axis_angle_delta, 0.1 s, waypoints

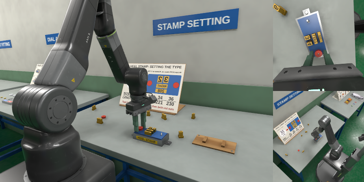R 430 -45 44, 0 0 -100, -98 19 0, 34. Base. Camera -179 -455 392, 80 55 -24, 55 -83 -5

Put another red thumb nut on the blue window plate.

position: 0.0 0.0 0.4; rotation: 0.13 -0.26 0.96 0.1; gripper: 3.5
base: 0.0 -0.1 0.0
